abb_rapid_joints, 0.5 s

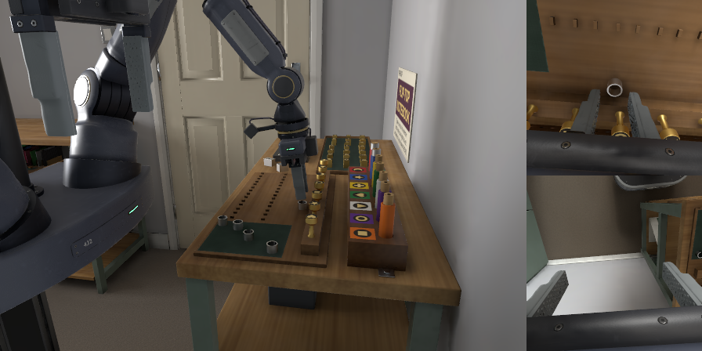R joints -23 3 -16 101 -20 80 11, 377 -252 1091, 0 0 -100, 0 100 0, 110. L joints -25 43 -32 103 3 31 -1, 500 194 850, 14 0 -99, 0 100 0, 32. Torso joints 498. Base. Camera 589 -552 1136, -21 92 -32, 98 21 -3
T_ROB_R: MoveAbsJ [-23.1,2.5,-15.7,100.7,-19.6,80.2,11.4], vmax, fine, tool0;
T_ROB_R: g_MoveTo 110.0;
T_ROB_L: MoveAbsJ [-25.3,43.4,-32.1,102.5,2.6,30.8,-1.2], vmax, fine, tool0;
T_ROB_L: g_MoveTo 32.1;
Set_torso [498.2];
Set_base [0.0,0.0,0.0];

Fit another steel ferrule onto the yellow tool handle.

T_ROB_L: MoveAbsJ [-24.4,44.8,-31.4,102.6,3.0,29.2,-1.4], vmax, fine, tool0;
